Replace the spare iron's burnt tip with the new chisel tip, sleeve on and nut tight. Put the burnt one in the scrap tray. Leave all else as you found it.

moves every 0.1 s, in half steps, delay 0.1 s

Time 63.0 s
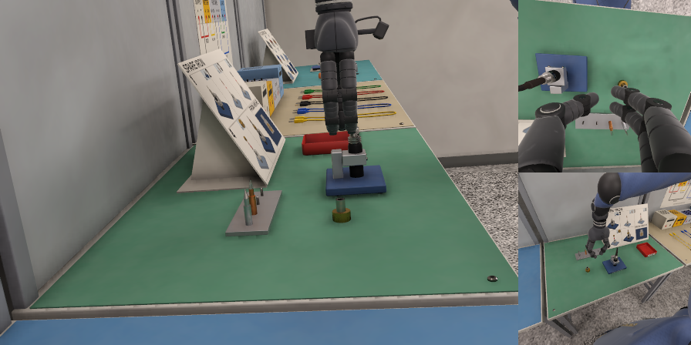C515 R527546492499600494488494401019t500479677i515520678m485520678e581433592

R525438575498500500500e575492570
R526452579496500501500e573500573
R526468583e567508574
R523488573498500498500e551516564
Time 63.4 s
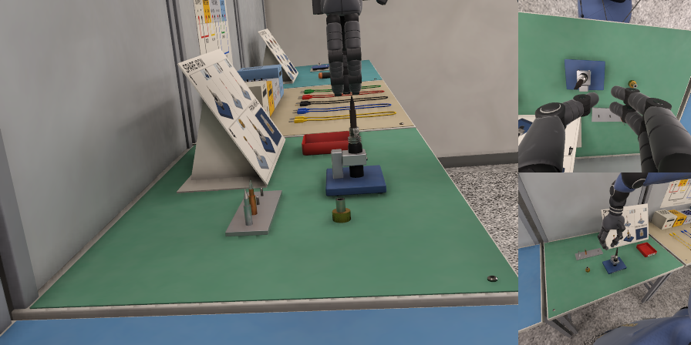C515 R532533508498599490488490401019t500479677i515520678m485520678e598431608

R515506552e532518547
R509512527500500500500
R503506508
hold
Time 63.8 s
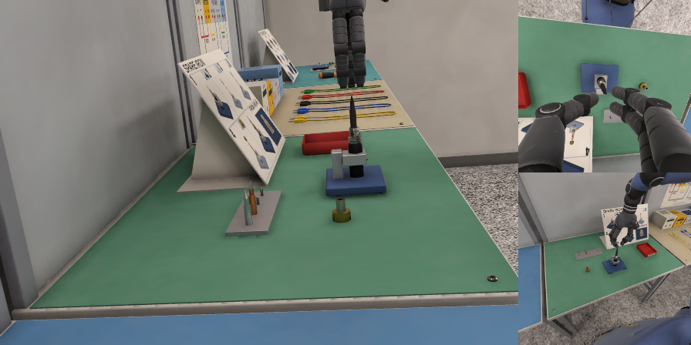C515 R536533520498599488488488401019t500479677i515520678m485520678e606434618

hold
R502522498
R502546500
R502560500500500498500e473526511
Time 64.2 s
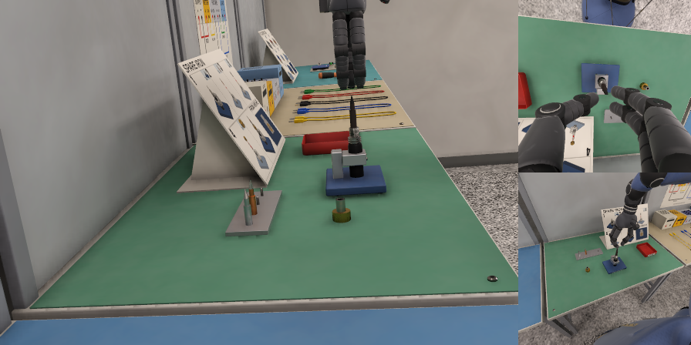C515 R536535520498599489488488401019t500479677i515520678m485520678e605435619

R502560498
R502546498
R502532498
R502514498
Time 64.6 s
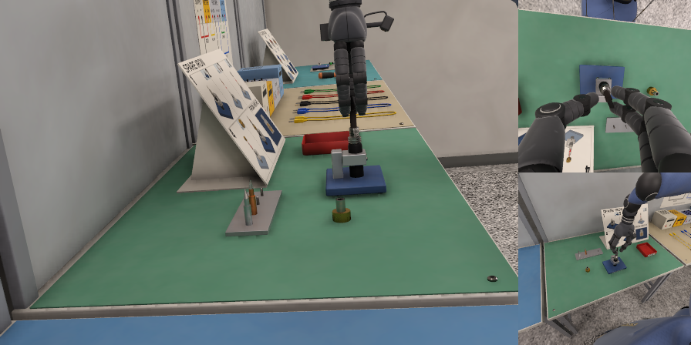C515 R536547521499599488488488401019t500479677i515520678m485520678e599440621

hold
hold
R502498498t500504500i500496500m500496500
Rt500505500i500495500m500495500
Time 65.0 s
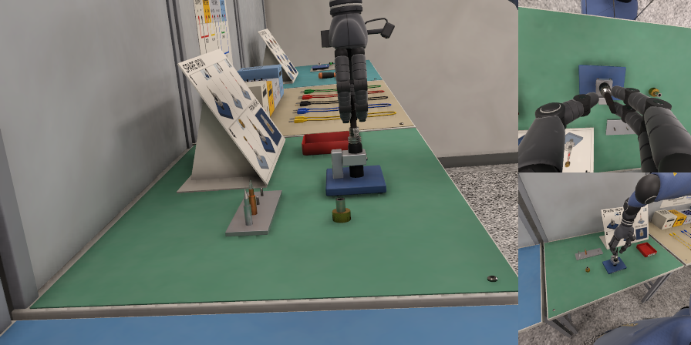C515 R536549521499599488488488401019t500479677i515520678m485520678e598441621

Rt500505500i500495500m500495500
Rt500505500i500495500m500495500
Rt500505500i500495500m500495500
Rt500505500i500495500m500495500
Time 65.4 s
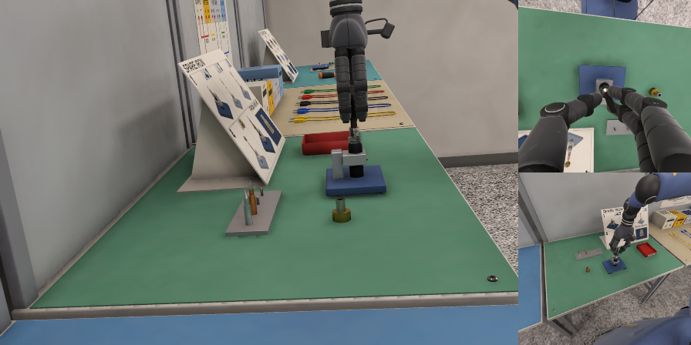C515 R536549521499599488488488401007t500485677i515514678m485514678e598441621

Rt500505500i500495500m500494500
Rt500502500i500498500m500497500
Rt500502499i500498499m500497499
Rt500502499i500497499m500497498
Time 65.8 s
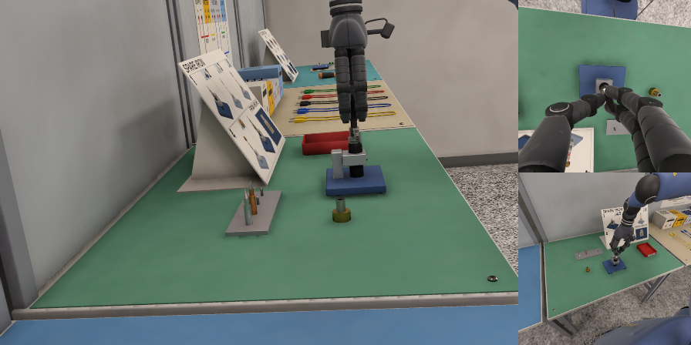C515 R536549521499599488488488401000t500490676i515510678m485511679e598441621

R502496498
R502488498
R502478498
R502468498
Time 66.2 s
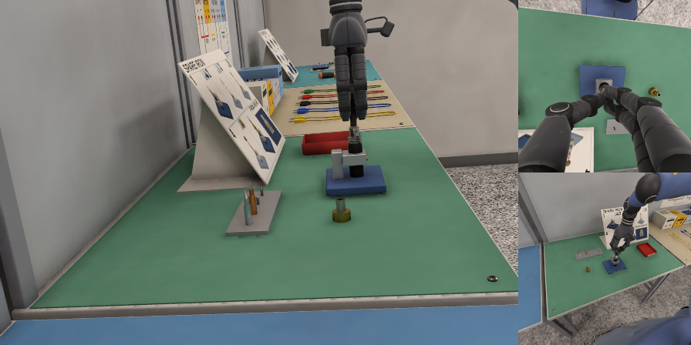C515 R536548521499599488488488401000t500491676i515507678m485509678e599441621

R501464496m500498500e517484495
R501462496
R502462498
R502474498
